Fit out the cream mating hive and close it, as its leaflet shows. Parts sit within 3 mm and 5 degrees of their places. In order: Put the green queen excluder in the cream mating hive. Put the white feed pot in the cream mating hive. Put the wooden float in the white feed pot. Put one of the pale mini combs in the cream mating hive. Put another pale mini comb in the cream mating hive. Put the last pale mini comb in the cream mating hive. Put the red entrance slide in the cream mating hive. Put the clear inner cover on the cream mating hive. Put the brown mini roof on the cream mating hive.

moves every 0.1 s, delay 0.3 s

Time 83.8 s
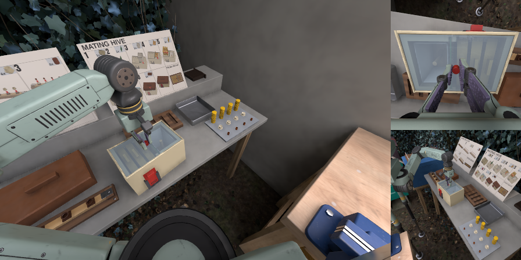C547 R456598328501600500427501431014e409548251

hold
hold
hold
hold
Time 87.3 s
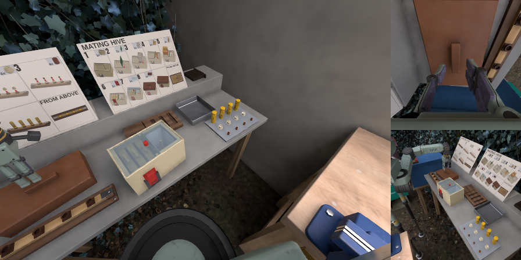C547 R366606302489599489568500427044e411551227

R500517501
R500509500
R500503500
hold
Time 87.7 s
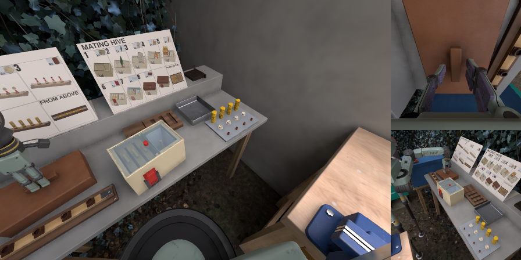C547 R366616302489599489568500427045e410555226

R500500500500500500476
hold
hold
hold
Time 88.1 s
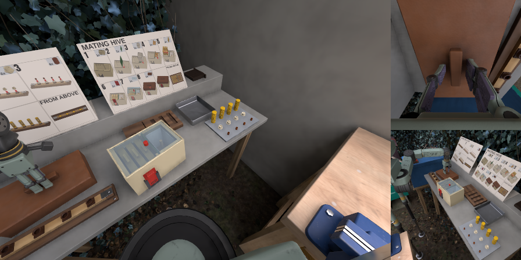C547 R366618302489599489568500427044e409556226

hold
hold
hold
hold
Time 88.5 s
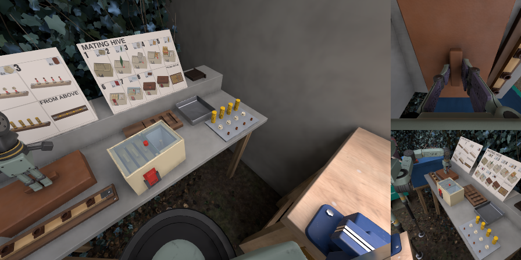C547 R366618302489599489568500427024e409556226

R500491500
R500480500
R500463500
R502449501
R507439502
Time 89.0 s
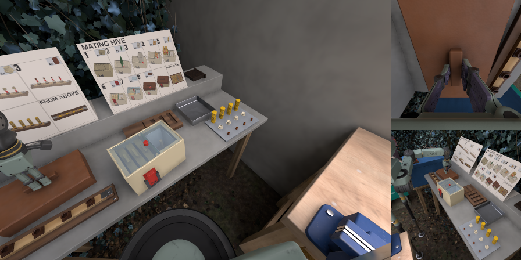C547 R366616302489599489568500427023e409556226

R514438504
R526444508e505483507
R538451512e501494507
R549468515e500497507
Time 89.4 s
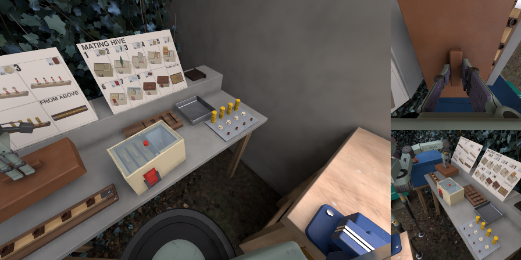C547 R368595303489599490568500427023e412547227

R558479517e500497508
R563490519e499498510
R564497519e497501513
R563500519e498498516
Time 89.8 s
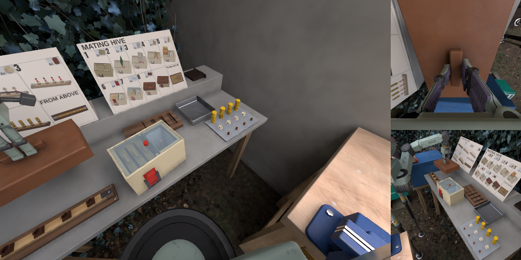C547 R388576309488599490568501427023e414541230

R564501519e497500521
R565501519e499497525
R565501520
R564501519
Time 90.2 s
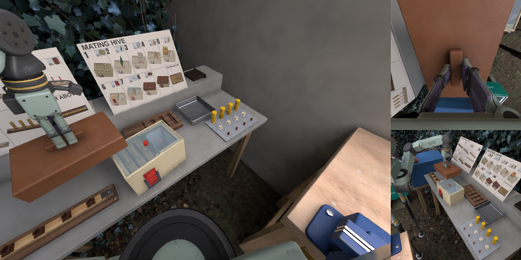C547 R414575316488599489568500427023e413540237

R563501519e503493536
R559503518e504495537
R551505515e504500536
R535509510e502504526
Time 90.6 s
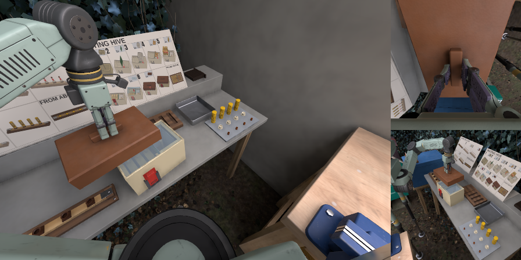C547 R437575323488599489568500427023e414537246

R518511505
R505508502
hold
hold
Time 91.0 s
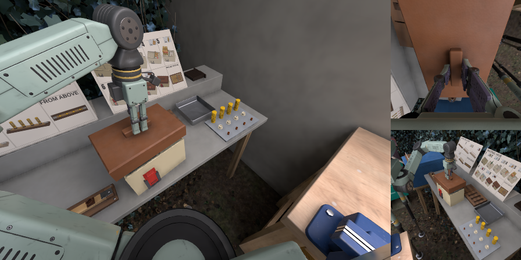C547 R455577328488599489568500427023e416536260

R500500500
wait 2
R500504500
R500507500
R500509500
R501510500
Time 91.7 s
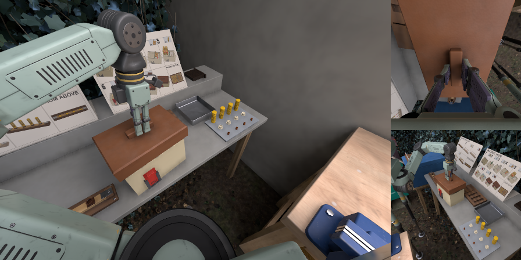C547 R456579329489599489568500427023e415537261

R501510500500501500500
R500508500
R500507500
R500507500
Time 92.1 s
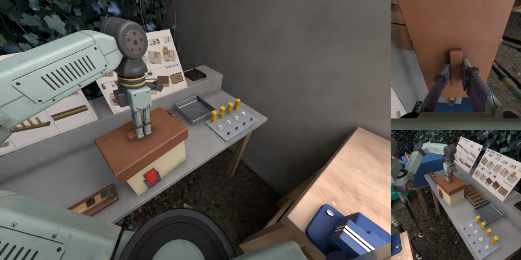C547 R456583329489599489568500427023e415539261

R500507500
R500505500
R500503500
hold
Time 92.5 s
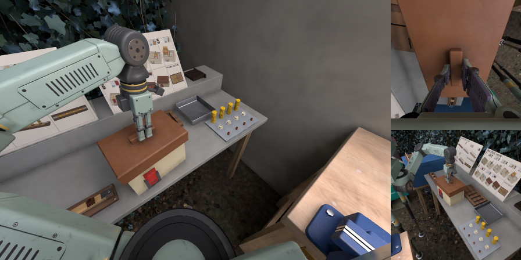C547 R456585329489599490568500427023e414540261

hold
R500500500501500500520
hold
R500500500500500500500
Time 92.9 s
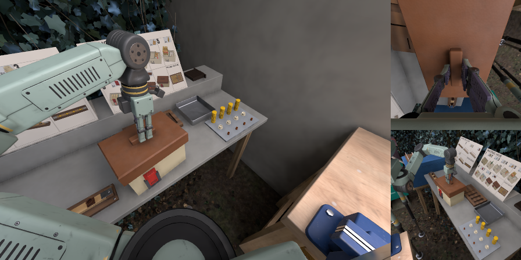C547 R456587329488599489568500427023e414540261

hold
hold
hold
R500499500500500500526
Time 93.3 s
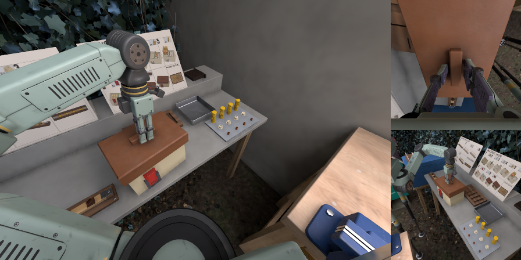C547 R456587329488599489568500427043e414540261

R500491500
R500480500
R500464500
R500453500
R500457500
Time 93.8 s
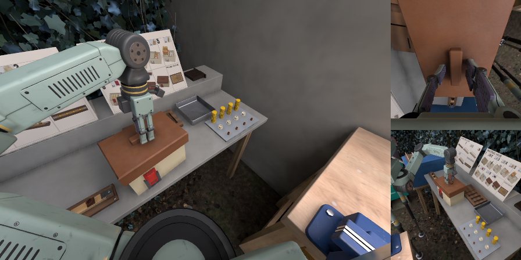C547 R456584329489599489568500427050e415539261

R500472500
R500486500
hold
hold
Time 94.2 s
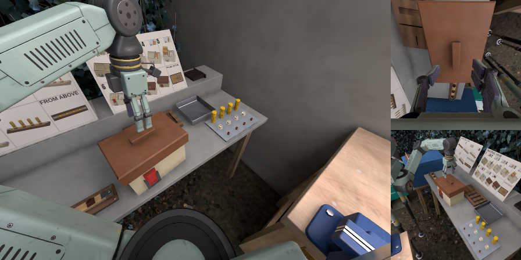C547 R456568329489599490568500427070e418532261

hold
hold
hold
hold
